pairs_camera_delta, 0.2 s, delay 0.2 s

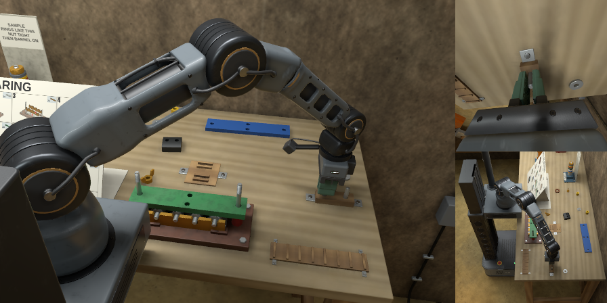R 234 85 953, -3 80 60, 14 -59 79, 9. Base. Camera 1522, 3 -80 -60

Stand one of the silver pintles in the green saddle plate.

position x=+0 y=-8 z=-7 grip=-9 | base forward=+0 left=+0 turn_left=+0.0
